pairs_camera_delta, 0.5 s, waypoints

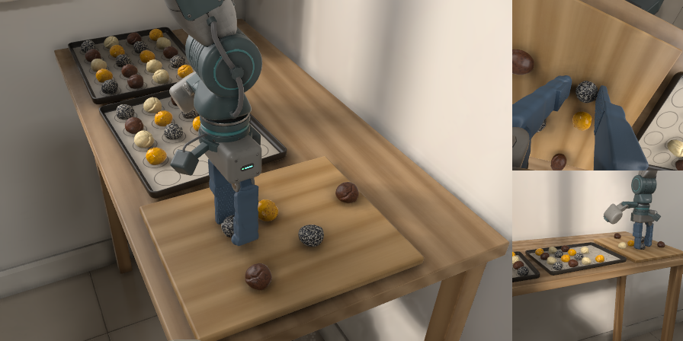R -41 66 795, -1 81 59, -49 -52 70, 43. Camera 555, 0 -80 -59

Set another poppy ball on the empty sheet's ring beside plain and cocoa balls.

position x=+0 y=+0 z=-1 grip=-20
